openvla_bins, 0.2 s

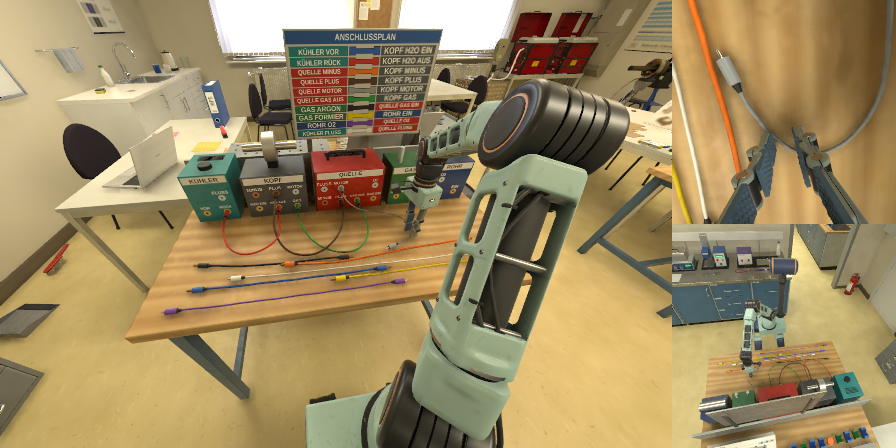R 258 16 768, 1 74 67, -32 -63 71, 24. Base. Head -9 41. Camera 547, 0 -75 -66

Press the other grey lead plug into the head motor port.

128 127 128 128 128 128 44 128 128 128 128 128
